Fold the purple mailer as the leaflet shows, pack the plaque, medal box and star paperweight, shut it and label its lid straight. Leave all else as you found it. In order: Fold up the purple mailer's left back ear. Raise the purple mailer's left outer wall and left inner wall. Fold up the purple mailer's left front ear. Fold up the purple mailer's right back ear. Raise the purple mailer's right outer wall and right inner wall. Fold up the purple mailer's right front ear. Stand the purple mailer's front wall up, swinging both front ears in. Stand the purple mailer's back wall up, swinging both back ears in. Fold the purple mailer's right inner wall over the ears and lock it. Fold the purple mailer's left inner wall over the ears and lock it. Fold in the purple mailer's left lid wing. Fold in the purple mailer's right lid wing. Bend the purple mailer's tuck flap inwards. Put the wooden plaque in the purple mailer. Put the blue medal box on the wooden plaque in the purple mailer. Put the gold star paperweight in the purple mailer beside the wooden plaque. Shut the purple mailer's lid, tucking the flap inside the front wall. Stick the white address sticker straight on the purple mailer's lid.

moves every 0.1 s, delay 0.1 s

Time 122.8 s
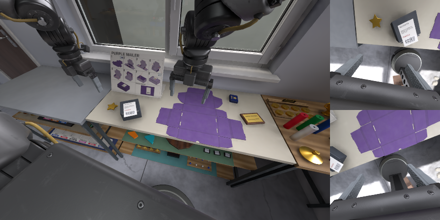C548 R525573329500600500594500465110e560480273 L417579352500600500593500464110e386491300

R500478500e500477500 L500478500e499478500
R500477499e500477500 L500477499e500478500
R500478500e500477501 L500477500e500477501
R500477500e500476500 L500477500e500476500
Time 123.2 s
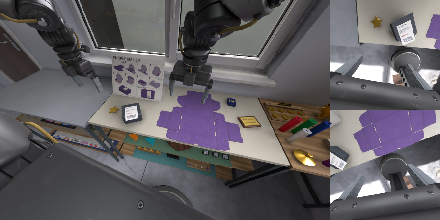C548 R525573329500600500594500465110e560480273 L417579352500600500593500464110e386491300

R500476500e500476500 L501476500e500476500
R501476500e500476500 L500476500e500476500
R500475500e501476500 L500475500e500476500
R500476499e500476500 L500476499e500476500
